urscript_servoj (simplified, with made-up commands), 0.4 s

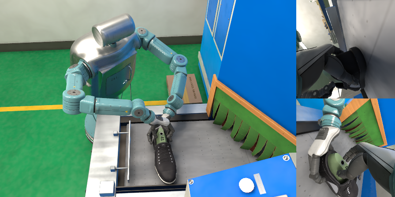R joints 135 38 -118 93 95 -39 -2, 675 -151 113, 19 -13 -97, 60 80 1, 43, tips 15 16 124, 20 74 125, 4 73 125. L joints 95 10 -88 70 123 -24 -123, 660 -147 46, 68 -55 -48, 62 78 -2, 88, tips 16 5 125, 21 -98 126, 4 -98 126. Torso joints 90. Camera 1135 -699 1135, -49 49 -73, 73 69 -3
right: servoj([2.3524, 0.6629, -2.0510, 1.6291, 1.6650, -0.6783, -0.0293])
right: rq_move(142)
right: set_thumb([0.015, 0.016, 0.124])
right: set_index([0.020, 0.074, 0.125])
right: set_middle([0.004, 0.073, 0.125])
left: servoj([1.6604, 0.1774, -1.5346, 1.2258, 2.1524, -0.4190, -2.1492])
left: rq_move(22)
left: set_thumb([0.016, 0.005, 0.125])
left: set_index([0.021, -0.098, 0.126])
left: set_middle([0.004, -0.098, 0.126])
set_torso([0.090])

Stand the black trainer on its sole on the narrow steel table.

right: servoj([2.3463, 0.6624, -2.0551, 1.6002, 1.6572, -0.6768, -0.0485])
right: rq_move(12)
right: set_thumb([0.015, -0.009, 0.124])
right: set_index([0.021, 0.101, 0.125])
right: set_middle([0.004, 0.102, 0.125])
left: servoj([1.7715, 0.3061, -1.6591, 1.4655, 2.1383, -0.2998, -2.0028])
left: rq_move(10)
left: set_thumb([0.016, 0.007, 0.125])
left: set_index([0.021, -0.100, 0.126])
left: set_middle([0.004, -0.101, 0.126])
